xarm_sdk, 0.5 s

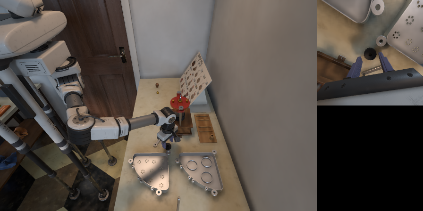R 728 -159 40, -1 0 -100, -71 -70 0, 49. Base. Camera 720 -667 786, -4 74 -67, 100 1 -5
arm.set_servo_cartesian([727.5, -159.3, 39.7, 179.8, 0.2, -45.5])
arm.set_gripper_position(375)
base.move(0.0, 0.0, 0.0)

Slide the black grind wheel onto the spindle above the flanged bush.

arm.set_servo_cartesian([727.7, -159.8, 14.1, 179.6, 0.5, -45.1])
base.move(0.1, -0.1, 0.0)
